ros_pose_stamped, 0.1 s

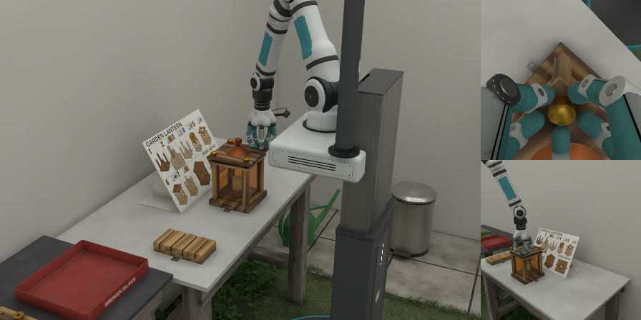R 373 -195 221, 0 0 -100, 22 98 0, 32, tips 0 -23 146, 23 -8 147, 14 19 146, -15 20 147, -23 -7 146. Base. Camera -486 1676 1073, 41 -81 -41, -89 -45 -1
pose: {position: {x: 0.3729, y: -0.1952, z: 0.2215}, orientation: {x: 0.110, y: 0.994, z: 0.000, w: 0.001}}
gripper: {position: 0.0321}
thumb: {thumb_x: 0.0000, thumb_y: -0.0234, thumb_z: 0.1461}
index: {index_x: 0.0231, index_y: -0.0076, index_z: 0.1467}
middle: {middle_x: 0.0140, middle_y: 0.0195, middle_z: 0.1461}
ring: {ring_x: -0.0146, ring_y: 0.0200, ring_z: 0.1469}
little: {little_x: -0.0229, little_y: -0.0074, little_z: 0.1462}
base: {forward: 0.0000, left: 0.0000, turn_left: 0.000}

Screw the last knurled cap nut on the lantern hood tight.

pose: {position: {x: 0.3725, y: -0.1945, z: 0.2218}, orientation: {x: -0.117, y: 0.993, z: 0.000, w: 0.000}}
gripper: {position: 0.0325}
thumb: {thumb_x: 0.0000, thumb_y: -0.0235, thumb_z: 0.1461}
index: {index_x: 0.0229, index_y: -0.0077, index_z: 0.1461}
middle: {middle_x: 0.0140, middle_y: 0.0196, middle_z: 0.1461}
ring: {ring_x: -0.0146, ring_y: 0.0207, ring_z: 0.1470}
little: {little_x: -0.0236, little_y: -0.0075, little_z: 0.1462}
